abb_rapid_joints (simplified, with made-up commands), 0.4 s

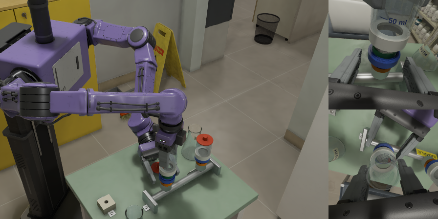R joints 127 34 50 79 94 97 -169, 583 -239 197, 0 0 -100, 16 99 0, 52. L joints 102 -8 52 80 -13 36 120, 573 -230 99, 64 -70 -31, -74 -67 0, 76. Torso joints 753. Base. Camera 744 -953 955, -19 76 -62, 96 28 4
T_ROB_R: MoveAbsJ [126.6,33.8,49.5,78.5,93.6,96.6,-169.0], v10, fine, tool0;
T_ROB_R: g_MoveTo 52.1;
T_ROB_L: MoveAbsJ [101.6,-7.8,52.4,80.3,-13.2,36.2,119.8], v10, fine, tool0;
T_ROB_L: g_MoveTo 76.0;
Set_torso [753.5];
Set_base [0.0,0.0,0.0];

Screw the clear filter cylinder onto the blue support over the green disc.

T_ROB_R: MoveAbsJ [126.6,33.8,49.6,78.5,93.6,96.6,-169.1], v10, fine, tool0;
T_ROB_R: g_MoveTo 46.5;
T_ROB_L: MoveAbsJ [100.5,-8.9,52.6,77.5,-12.8,34.8,119.9], v30, fine, tool0;
